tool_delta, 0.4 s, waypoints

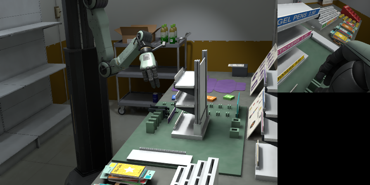R 65 494 1719, 21 98 -5, -14 -3 -99, 14, tips 19 40 148, 31 73 150, 8 72 150, -13 48 80. Base. Camera 705, -1 30 95, 100 5 0

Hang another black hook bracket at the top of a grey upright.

R447484602499501520499t500499500r500500500 B500500500
